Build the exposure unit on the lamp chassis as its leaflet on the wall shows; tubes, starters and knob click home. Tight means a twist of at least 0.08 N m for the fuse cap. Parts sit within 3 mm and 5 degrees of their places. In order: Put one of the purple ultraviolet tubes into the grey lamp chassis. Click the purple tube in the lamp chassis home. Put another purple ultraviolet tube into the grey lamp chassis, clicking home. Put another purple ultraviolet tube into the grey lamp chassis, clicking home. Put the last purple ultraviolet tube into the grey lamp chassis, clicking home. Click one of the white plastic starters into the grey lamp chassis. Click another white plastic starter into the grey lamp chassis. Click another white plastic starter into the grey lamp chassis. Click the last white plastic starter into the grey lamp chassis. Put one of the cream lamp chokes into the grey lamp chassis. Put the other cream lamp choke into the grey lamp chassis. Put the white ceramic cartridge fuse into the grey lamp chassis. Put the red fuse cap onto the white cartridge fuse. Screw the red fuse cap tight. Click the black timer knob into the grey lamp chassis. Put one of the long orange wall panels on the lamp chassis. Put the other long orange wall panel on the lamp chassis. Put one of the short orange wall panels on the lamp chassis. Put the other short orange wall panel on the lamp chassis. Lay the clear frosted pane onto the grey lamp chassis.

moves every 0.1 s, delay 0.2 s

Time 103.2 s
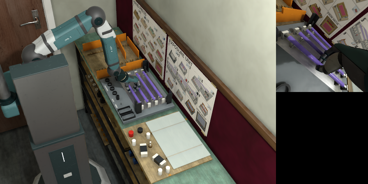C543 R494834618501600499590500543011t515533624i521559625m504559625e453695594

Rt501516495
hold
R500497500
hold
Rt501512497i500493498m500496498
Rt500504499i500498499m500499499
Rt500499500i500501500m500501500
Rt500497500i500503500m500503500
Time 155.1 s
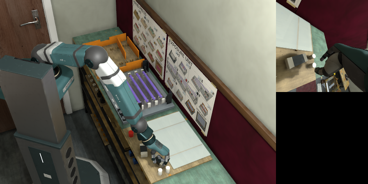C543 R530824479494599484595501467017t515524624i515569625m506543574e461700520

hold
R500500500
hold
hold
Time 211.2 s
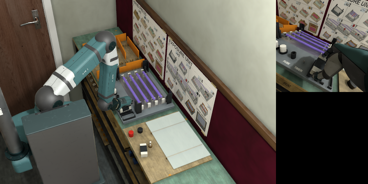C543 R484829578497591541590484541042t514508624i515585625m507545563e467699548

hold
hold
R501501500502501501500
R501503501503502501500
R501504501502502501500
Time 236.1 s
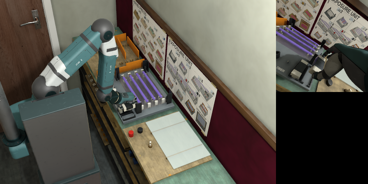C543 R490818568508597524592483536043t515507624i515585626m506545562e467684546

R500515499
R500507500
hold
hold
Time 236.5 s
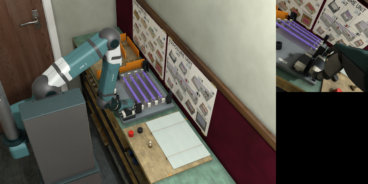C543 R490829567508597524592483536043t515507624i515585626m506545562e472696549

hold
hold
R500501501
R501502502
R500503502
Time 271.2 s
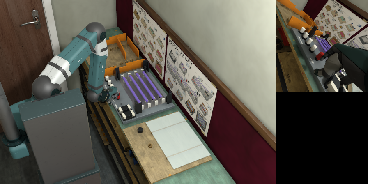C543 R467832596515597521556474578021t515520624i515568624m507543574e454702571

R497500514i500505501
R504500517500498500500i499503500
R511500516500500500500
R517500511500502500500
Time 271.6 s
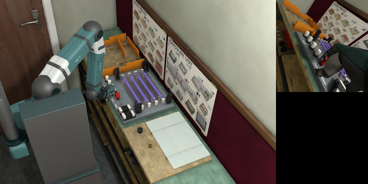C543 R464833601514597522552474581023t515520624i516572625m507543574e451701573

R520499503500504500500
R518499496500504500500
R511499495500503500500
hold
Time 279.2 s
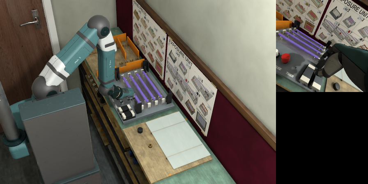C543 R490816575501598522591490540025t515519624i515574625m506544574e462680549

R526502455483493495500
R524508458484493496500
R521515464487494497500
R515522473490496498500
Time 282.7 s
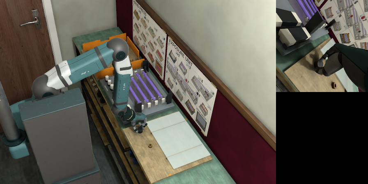C543 R506840545510598485583500556014t515526624i515565625m506544571e481699534

Ri501490498m500500497
hold
R500499500m500500497
R500493500t501511498i502488497m500500497
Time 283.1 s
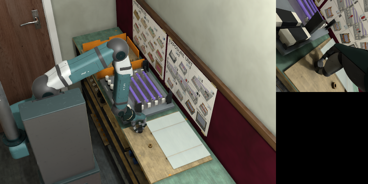C543 R506840545510598485583500556013t515526624i515566625m506544567e481699534

R500485501m500500497
R498474504500499500500m500501498
R495465507500498500500t500512497
R490463516500495500500
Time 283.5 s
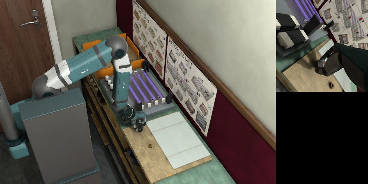C543 R506835545510598486582500557014t515526624i515565625m506544564e480696534

R485467525500492500500
R479477535500489500500
R475487543500487500500
R472494547500486501500
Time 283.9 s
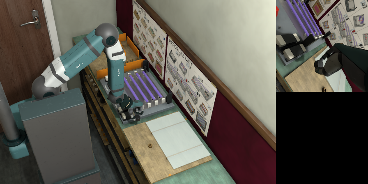C543 R502821553512598486577500564014t514526624i515565625m506545563e471682536

R471498550500485501500
R471501551500485500500
R471503550500485500500
R472508546500487500500
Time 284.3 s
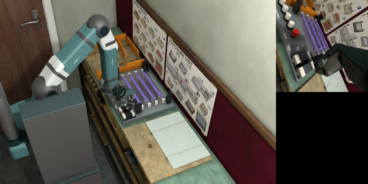C543 R491819573514598489562500578014t514526624i516565625m506545563e462678546

R475514540501489500500
R482521529501493501500
R488526519500496501500t502512497i501489497
R493523510500497500500
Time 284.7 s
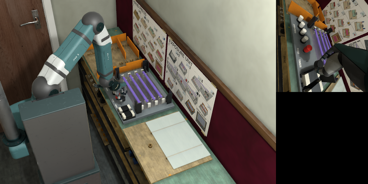C543 R481823590516598491547500588014t514526624i516565625m506545563e455682558

R497515504
R498507501501500500500
hold
hold
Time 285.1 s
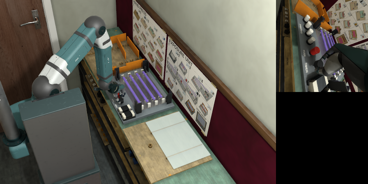C543 R478831593516598492544501590014t515526624i515565625m506545563e455690564

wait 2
R501501500499500501500
R501502501
R500504500499501502500
R500505500499501502500
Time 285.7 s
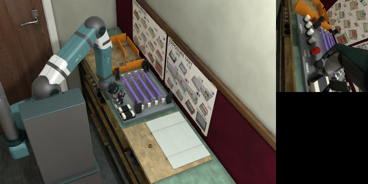C543 R478831594515598491545501590014t515526624i515565625m506545563e456691564

R500504500499500501500
R500503500
hold
hold
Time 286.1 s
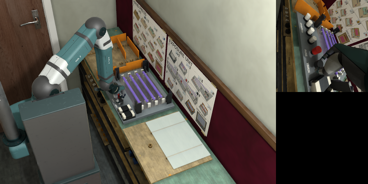C543 R478833594513599490545503589014t515526624i515565625m506545563e456692565

hold
R500500500
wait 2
R500502500
R500504500
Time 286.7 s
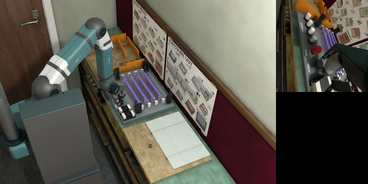C543 R478834594513599490545503589014t515526624i515565625m506545563e456692565

R500505500t501511497i502490497
R500505500t500508498i501492498
R500504500t500503500i500497500
Rt500499500i500501500
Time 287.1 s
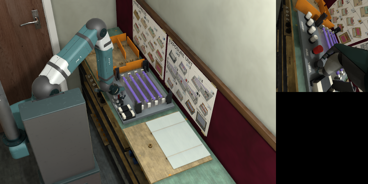C543 R478835594513599490545503589014t515526624i515565625m506545563e456694565

Rt500497500i500503500
Rt500495500i500505500
R500500500i500504500
Rt500499500i500503500m500499504
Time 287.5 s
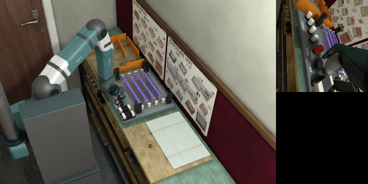C543 R478836594513599490545503589018t514524624i515568625m506545563e457695565

Rm500499506
R500499500t501501500m500500506
R500495500m500500506
R500491500500501501500m500500505
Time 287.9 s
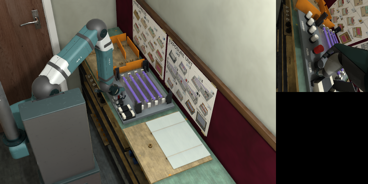C543 R478836594513599490545503589021t514521624i515572626m506544568e457695565

R500490499502504502500m500499504
R501491499504507503500m500500502
R501494499505508503500
R501496499504507503500
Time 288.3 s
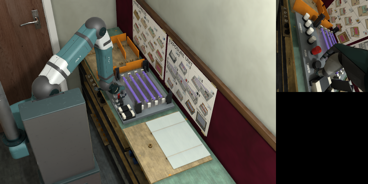C543 R478833593511599491549503587021t515522624i515572626m507543573e456692564

R501498499502504502500
R501499500501502500500
hold
R500500499500500500500t500505500i500494500
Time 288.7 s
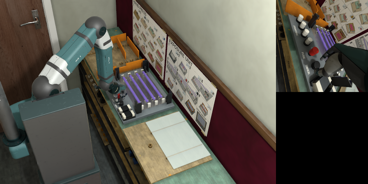C543 R478831593507600495556500583021t515522624i515572626m507544574e456690563

hold
R500500500t500505500i500494500
Rt500504500i501494500
Rt500504500i501494500
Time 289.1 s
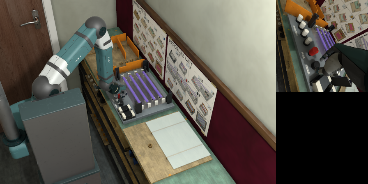C543 R479831593507600495556500583014t515526624i515567626m507544574e456691563

Rt500504500i501494500
Rt500504500i500494500
Rt499504500i500494500
Rt499505500i500494500
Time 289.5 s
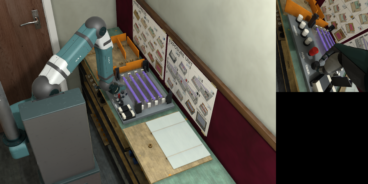C543 R479831593507600495556500583006t516531624i516560626m507544574e456691563

Rt500505500i501493499
Rt500505500
Rt500505500
Rt500505500
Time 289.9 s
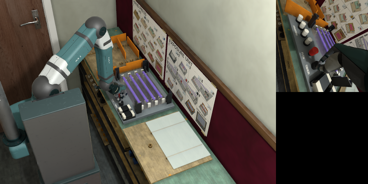C543 R479831593507600495556500583000t515536625i517552626m507544574e456691563

R500503500t500503500i500499500
R500505500t501505498i501495499m500500499
R500507500m500500497
R500509500t501509497i501491497
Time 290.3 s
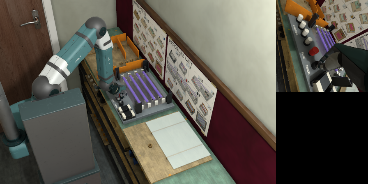C543 R479832593507600495556500583000t515539625i517552626m507544574e456691564

R500512500t501513496i502489496m500500497
R500514500m500500497
Rt502511497i502492497m500500497
Rt502509498i500494498m500500497
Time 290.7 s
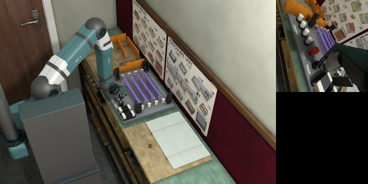C543 R478832593507600495556500583000t514540624i517549625m507544570e457692564

Rt502510497i500492497m500500497
Rt502511497i501491497m500500497
Rt502510497i501492497
Rt502507498i501495498
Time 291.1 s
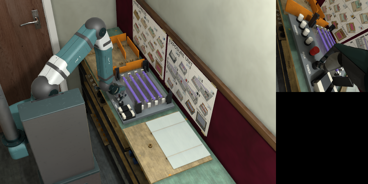C543 R478832593507600495556500583000t514540624i517550625m507544566e457692564

Rt502504500i500499500m500500503
R501512500m500500505
R501508500i500499500m500500506
R501504500t502509497i501492497m500500503
R501501500t502510497m500500499
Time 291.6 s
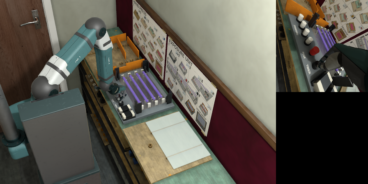C543 R478832593507600495556501583000t514541625i517551626m507544569e457692564

R500499500t501508497i501493498
Rt501498499i500504500m500500501
R500499500t501485500i499516501m500500504
Rt501481500i498520500m500500505
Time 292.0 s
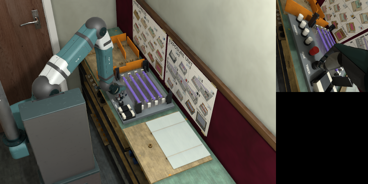C543 R478832593507600495556500583000t514541625i517552626m507544569e456691564

hold
hold
hold
Ri500501500
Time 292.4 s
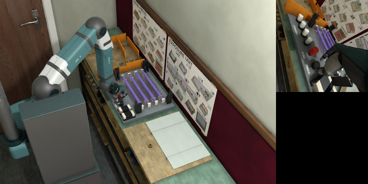C543 R479832593507600495556500583019t515523625i515571626m507544574e456691564

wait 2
R500502500
R500507500
R500511500
R500512500
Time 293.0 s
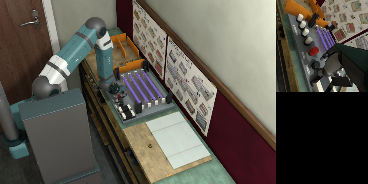C543 R478832593507600495556500583021t515522624i515572626m507544574e457691564

R500508500
R500504500
R500501500
hold
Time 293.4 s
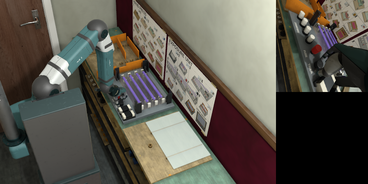C543 R478836593507600495556500583021t515522624i515572626m507544574e458695565

Rt500506500i500493500
hold
Rt500505500i500493500
Rt500500499i500495500
Rt500504499i501494499m500500499
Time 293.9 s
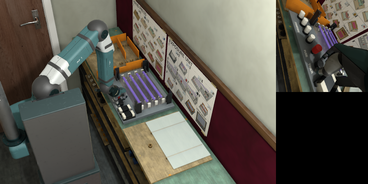C543 R478837593507600495556500583015t515525625i515567626m507544574e458696565

Rt501508498i502491497m500500497
Rt501512497i502489496
Rm500500497
R500499500m500500497
R500497500t501510498m500500497
R500496500m500500497
hold
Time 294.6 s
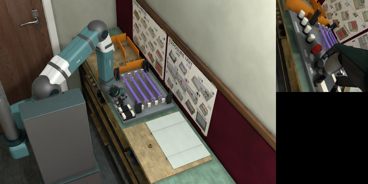C543 R479837593507600495556500583013t515527624i515565625m507544570e458696565

Rm500500497
hold
Rm500500497
Rt500506499i500494499m500500499
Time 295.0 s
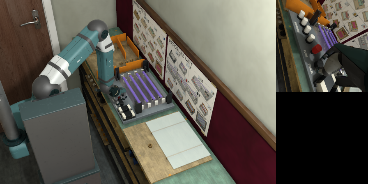C543 R479836593507600495556500583013t515526624i515565625m507544567e458696565

Rt500501500i500499500m500500501
Rt500498500i500502500m500500502
Rt500496500i500504500
Rt500495500i500507500m500500502
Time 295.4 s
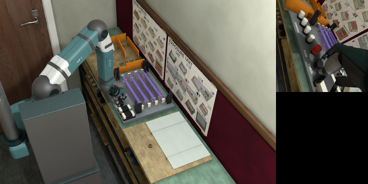C543 R479836593507600495556500583015t515525625i515566626m507544566e458695565

Rt500495500m500500505
Rt500498500m499500506
hold
Rm500500503
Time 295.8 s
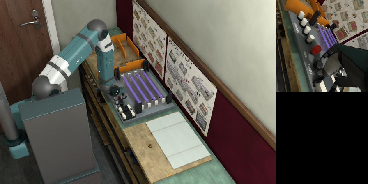C543 R479836593507600495556500583024t515520625i515573626m507544570e458695565

Rm500500502
R500498500
R500494500
R500490500
R500487500
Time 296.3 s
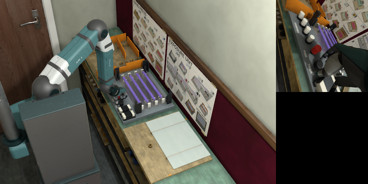C543 R479835593507600495556500583024t515520625i515574626m506544574e458695565

R500486500
R499488500
R500491500
hold
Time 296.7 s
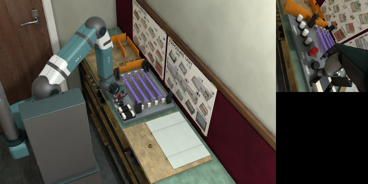C543 R479830593507600495556500583024t515520625i515574626m506544574e456690563

hold
hold
Ri500501500m500500501
Rt500494501i501508501m499500510
Rt500483501i502517501m499510530
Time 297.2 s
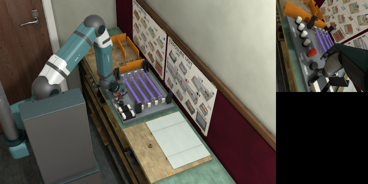C543 R479828593507600495556500583024t515520625i515574626m506544574e455688562

Rt500474499i505525499m498538545
Rt500475497i504519498m500553538
Ri502514497m501549518
Ri504507499m502529503
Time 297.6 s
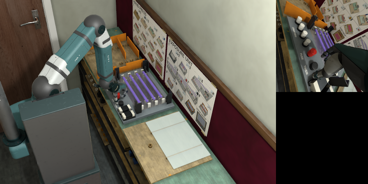C543 R479828593507600495556500583055t515504626i518592627m505555607e455688562

hold
hold
Rm500502500
Rm500501500
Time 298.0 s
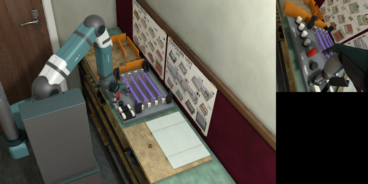C543 R479828593507600495556500583096t515488623i523606624m506605625e455688562

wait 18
R500498500
R500493500
R499487501t500501501i501500500m500498500
R499478506500497499500
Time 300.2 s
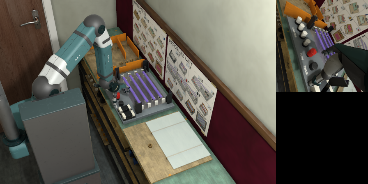C543 R479828593507600495556500583096t515488623i523604625m507606625e455688562

R499471512500494497500t500504501i500497500m500495500
R498472520500491495500t500508502i500499500m500499500
R497479528500488493500t500507501i500498500m500496500
R497488533499486492500i500500499m500495500
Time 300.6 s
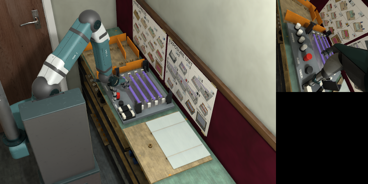C543 R478818597511599496551498586096t515491624i524600626m506603625e451680559

R497494537499485491500t500504500i500496499m500495500
R496498537500485490500t500504500i500497498m500495500
R495500538500485490500t500504500i500496498m500495500
R495501538500485490500t500503500i500500499m500495500
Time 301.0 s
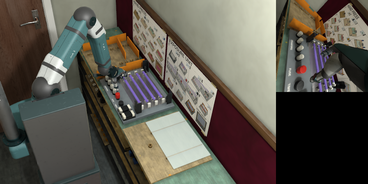C543 R478813611523597498532494595083t515498625i523594627m506598625e446678561

R495500539500486490500t500509500i500496500m500490500
R495501539501486489500t500509500i500495500m500495500
R495501540501486488500t500508500i500490500m500491500
R496501540501486488500t500499500i501500500m500498500
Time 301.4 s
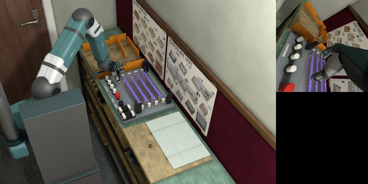C543 R477813627537593504510492599069t515505625i523590626m506589625e443682567

R496500541501487488500t500503500i500498500m500496500
R495500541501487488500t500508500i500490500m500491500
R495501541501487488500t500510500m500488500
R495502542501487487500t500510500i500489500m500488500
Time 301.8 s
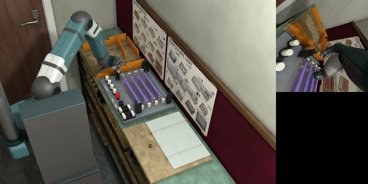C543 R476813645551585514488491599059t515510625i524585626m506584625e440689573

R496503542502488487500t500510500i500491500m500491500
R495509539502489488500t500510500i500494500
R496515534502491489500t500504500i500494500m500495500
R497521525501493492500t500505500i500495500m500495500
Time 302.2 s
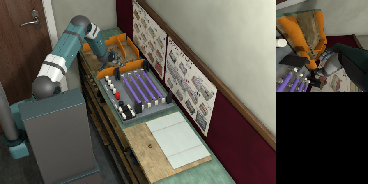C543 R475814663563574525469494595032t515523625i524570626m506569625e437698579

R497525516501496495500t500504498i500497499m500498499
R498521507t500501500i500499500m500499500
R498514502t500504499i500497500m500498500
R499507501t500507498i500495499m500496499
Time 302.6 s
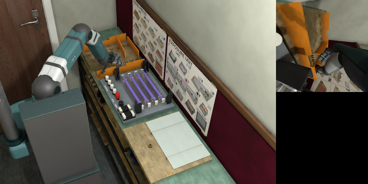C543 R475823672567567531460497592021t515529624i524565625m506565625e436711583

Rt500499500i500499500m501500500
Rt500498501m500501500
hold
Ri500501500
hold
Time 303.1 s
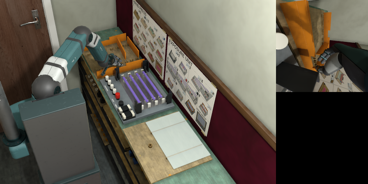C543 R475825673567567532460496592018t515530624i524563625m506564625e436715584

hold
R500504500
R500508500500500499500
R500514500
R500518500
R499520500
